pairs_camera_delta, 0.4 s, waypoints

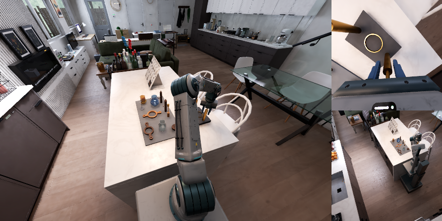R 314 14 870, 0 73 68, 92 27 -29, 36. Base. Head -19 42. Camera 713, 0 -74 -67

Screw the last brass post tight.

position x=+0 y=+1 z=+1 rotation rx=+0.0 ry=-16.7 rz=-15.9 | base forward=+0 left=+0 turn_left=+0.0
